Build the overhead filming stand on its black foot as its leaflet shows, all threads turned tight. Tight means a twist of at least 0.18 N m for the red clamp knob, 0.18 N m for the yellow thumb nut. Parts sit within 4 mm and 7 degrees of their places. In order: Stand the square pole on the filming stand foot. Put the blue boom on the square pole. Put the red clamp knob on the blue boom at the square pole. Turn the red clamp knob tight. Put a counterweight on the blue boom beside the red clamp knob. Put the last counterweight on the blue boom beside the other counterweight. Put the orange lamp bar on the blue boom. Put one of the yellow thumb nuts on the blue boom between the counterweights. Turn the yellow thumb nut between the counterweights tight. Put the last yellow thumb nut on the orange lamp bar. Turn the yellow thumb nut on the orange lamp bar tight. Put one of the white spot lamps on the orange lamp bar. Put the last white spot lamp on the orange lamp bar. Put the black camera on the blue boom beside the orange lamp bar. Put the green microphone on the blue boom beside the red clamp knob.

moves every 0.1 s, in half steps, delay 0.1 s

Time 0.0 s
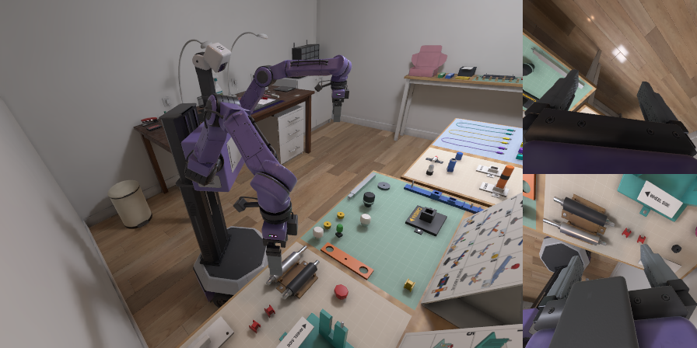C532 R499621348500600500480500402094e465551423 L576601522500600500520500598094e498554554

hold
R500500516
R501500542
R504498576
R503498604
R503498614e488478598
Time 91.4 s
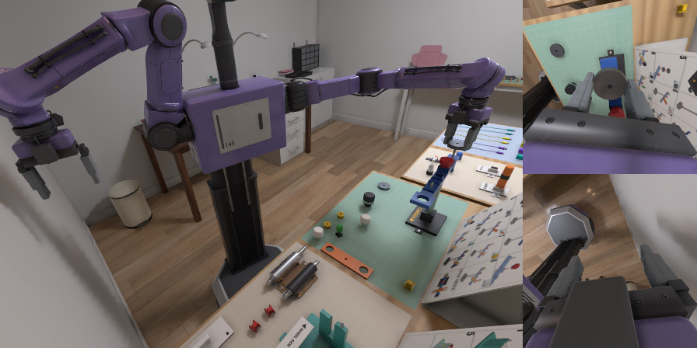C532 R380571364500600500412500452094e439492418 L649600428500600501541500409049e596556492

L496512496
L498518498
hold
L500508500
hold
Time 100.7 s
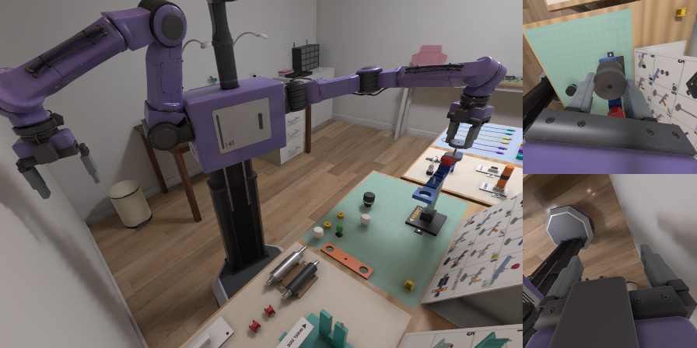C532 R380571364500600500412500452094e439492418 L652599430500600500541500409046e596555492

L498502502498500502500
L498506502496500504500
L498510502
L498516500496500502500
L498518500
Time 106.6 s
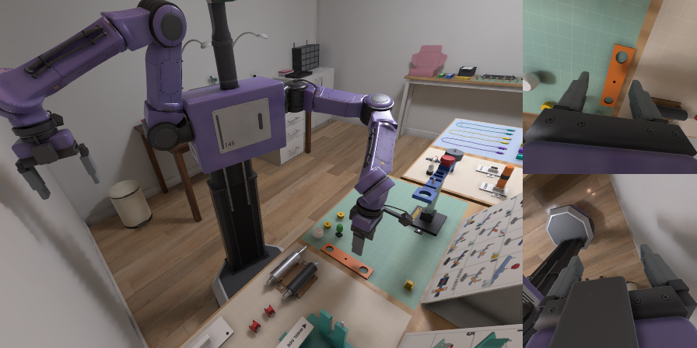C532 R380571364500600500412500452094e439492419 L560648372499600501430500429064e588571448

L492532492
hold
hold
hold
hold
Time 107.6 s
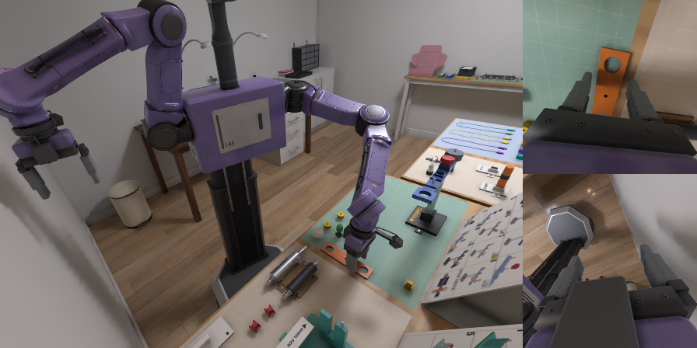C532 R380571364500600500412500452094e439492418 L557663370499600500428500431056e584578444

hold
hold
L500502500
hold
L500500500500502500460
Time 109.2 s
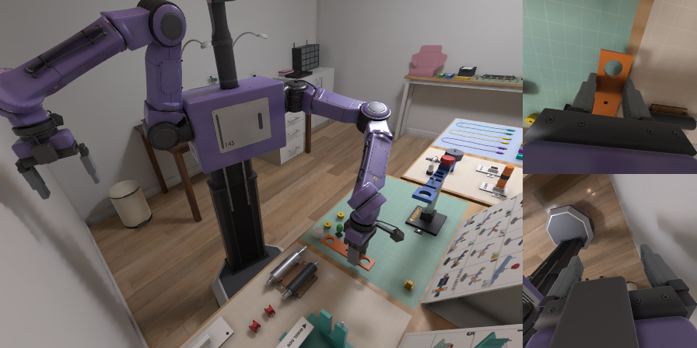C532 R380571364500600500412500452094e439492418 L557656370500600500428500431041e585576445

hold
L508486502
L526466507
L544440509
L558412511
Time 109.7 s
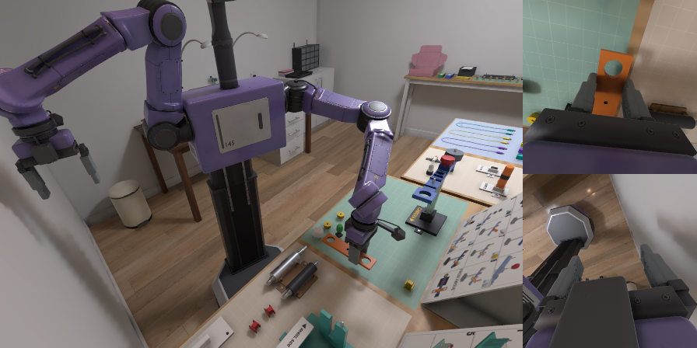C532 R380571364500600500412500452094e439492418 L558655370500600500428500431041e586575445

L564392512e527452541
L566378512e523452537
L566372510
L566370510
L568370510502498500500
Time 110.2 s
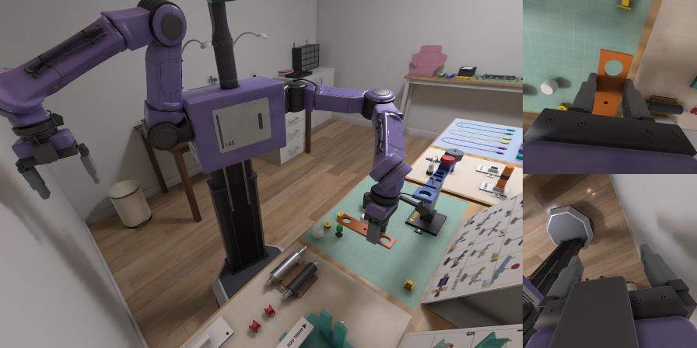C532 R380571364500600500412500452094e439492418 L570634372499600500428499431041e591565453

L570370512e509450528
L574374516e507456526
L580380520
L589392528
L601408537500498500500
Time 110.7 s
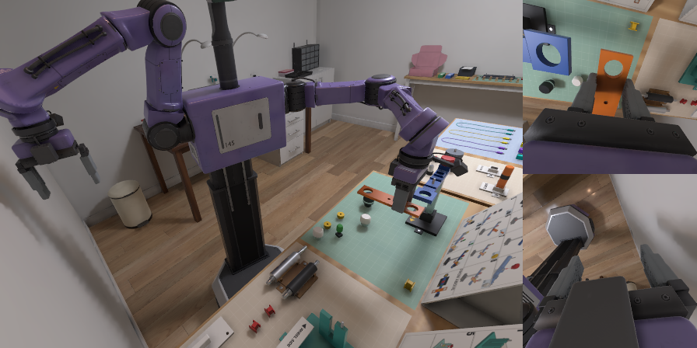C532 R380571364500600500412500452094e439492418 L584609375499600500428500430041e593555458

L615430545
L625454551e509496536
L625482553
L621508551
L599530542
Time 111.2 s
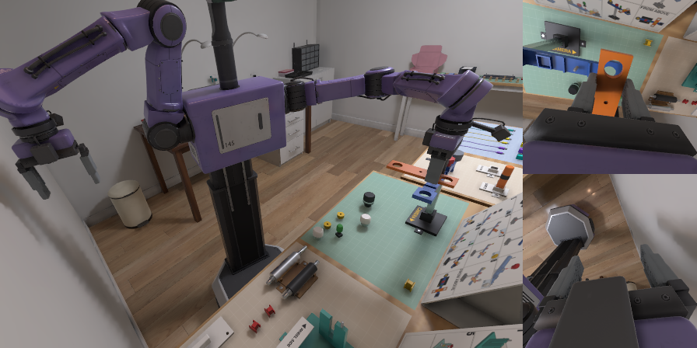C532 R380571364500600500412500452094e439492418 L607596383499600500429499430041e594552465

L567546528
L536544515
L514530506
hold
hold
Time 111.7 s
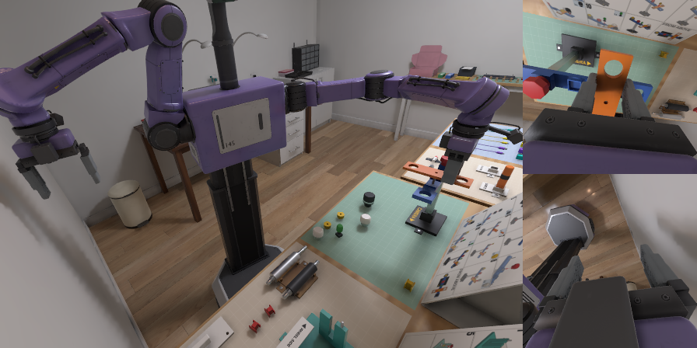C532 R380571364500600500412500452094e439493419 L620603389499600500429499430041e595555468

hold
hold
L500502500498500502500
L500506500498500504500
L500512500
L500518502
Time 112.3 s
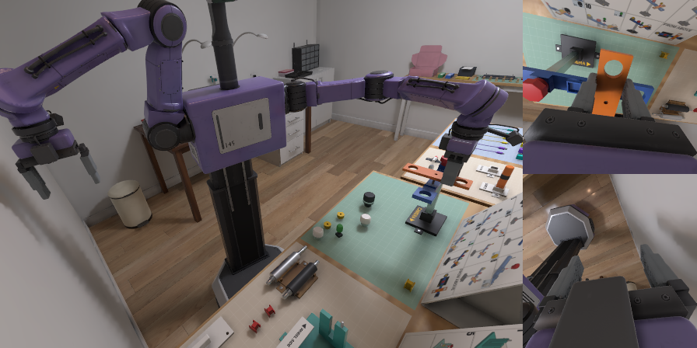C532 R380571364500600500412500452094e439493418 L620604389499600499429499430041e596555469

L500516502
hold
hold
hold
hold
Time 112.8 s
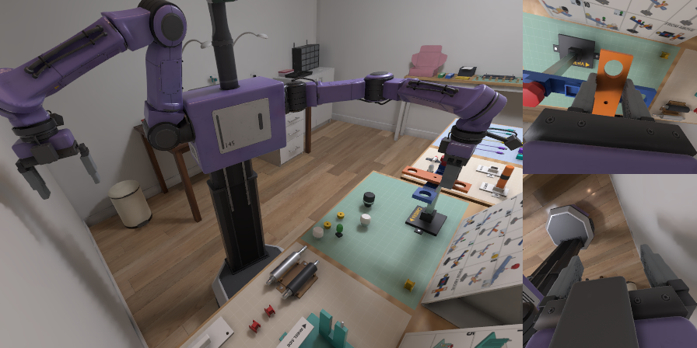C532 R380571364500600500412500452094e439493418 L620607389498600499429498430041e596556469

L498512500
L498522498
L500522500
hold
L500504500
hold
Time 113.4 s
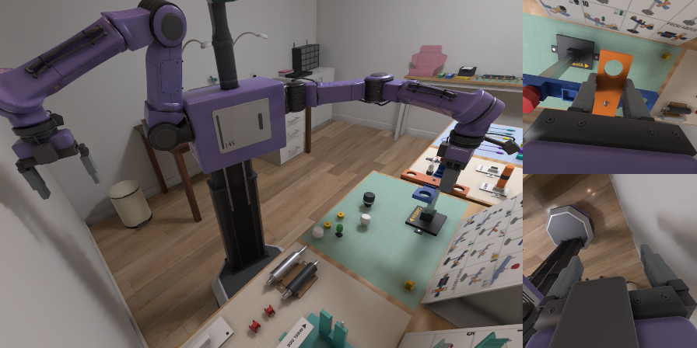C532 R380571364500600500412500452094e439493418 L620610389498600499429498430041e596557469

hold
L498500500500500500515
hold
hold
hold
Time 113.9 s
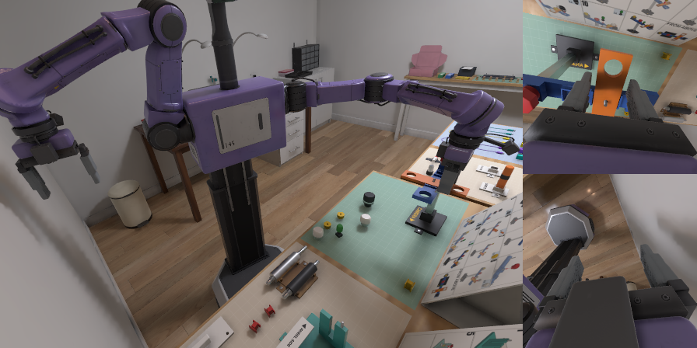C532 R380571364500600500412500452094e439493418 L620610389498600499429498430056e596557469

L500496502
L498472504e500496504
L488446508500492500500e500488512
L457440525500466500500
L425450544500436500497
L396474561500414500500
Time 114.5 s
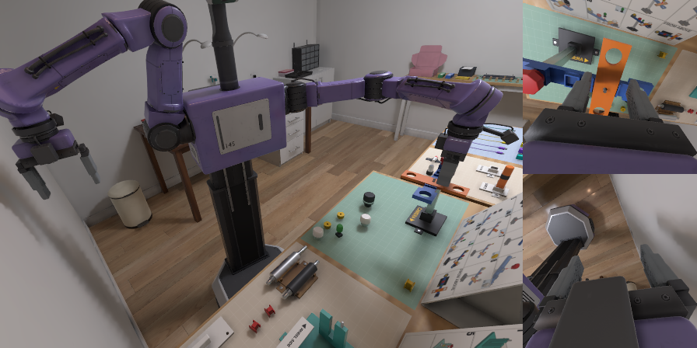C532 R380571364500600500412500452094e439493419 L617603391498600499436498423056e596556471

L382496571502402502497
L378520571502396502500
L380540569502394502500
L388562563502394502500
L396580559502394502497
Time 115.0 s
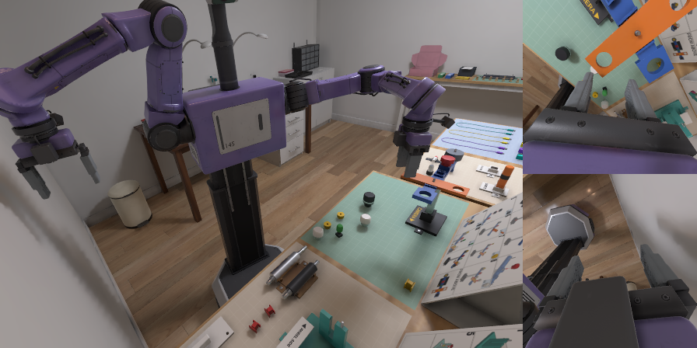C532 R380571364500600500412500452094e440493419 L595604404500600498498498400052e596554488

L405594556502394502500
L411604554502396502500
L415608552502396504500
L419610550502396504500e500530518
L423610548502396502500
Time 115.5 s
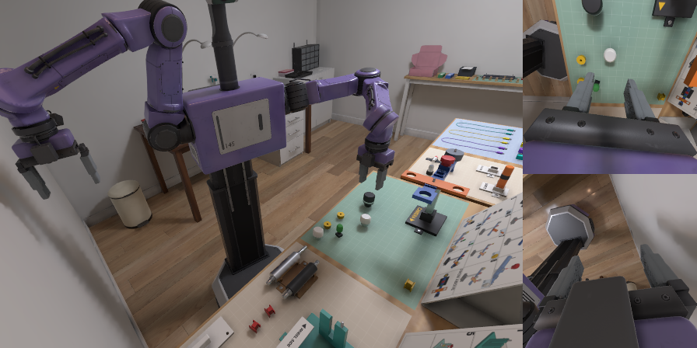C532 R380571364500600500412500452094e439493419 L577623415501600499565499424049e596558496

L425612548502396502500
L431614544500396502500
L437614540500402502500
L453604531500426502500
L470586519500454502500
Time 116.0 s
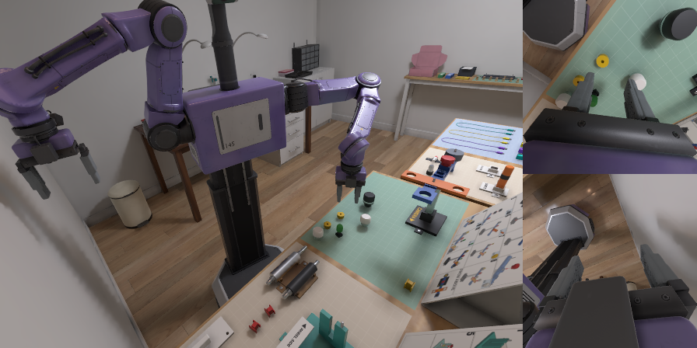C532 R380571364500600500412500452094e439493419 L563646424500600500599500484049e596563496

L484556510e500518484
L494530504
L498512502
hold
hold
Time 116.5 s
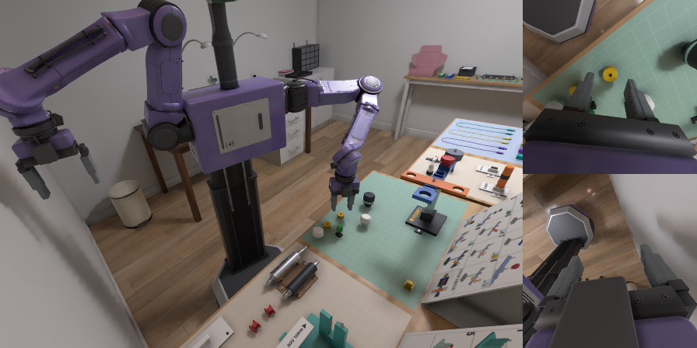C532 R380571364500600500412500452094e439493419 L560656425499600500600501498049e596566493

hold
L500528500500500500492
L500554500
L500562502
L500552500
